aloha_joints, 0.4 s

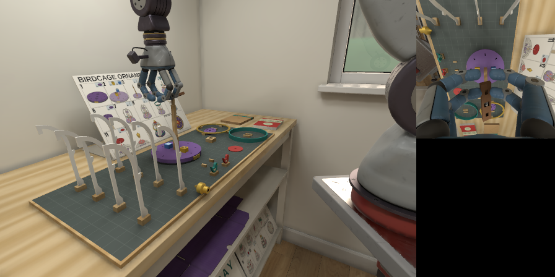R joints 37 27 95 -2 56 -1, 743 -355 995, -1 -4 -100, 81 -58 1, 12, tips 19 -14 131, 18 14 130, -18 15 131, -18 -15 131. Torso joints 378. Base. Camera 641 311 1105, -4 -94 -33, -100 5 -2
[0.654, 0.478, 1.665, -0.039, 0.984, -0.011, 0.10, 0.019, -0.014, 0.131, 0.018, 0.014, 0.130, -0.018, 0.015, 0.131, -0.018, -0.015, 0.131, 0.378, 0.000, 0.000, 0.000]

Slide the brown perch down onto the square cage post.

[0.653, 0.487, 1.678, -0.040, 0.961, -0.009, 0.10, 0.019, -0.014, 0.131, 0.018, 0.014, 0.130, -0.018, 0.005, 0.124, -0.018, -0.007, 0.128, 0.378, 0.000, 0.000, 0.000]
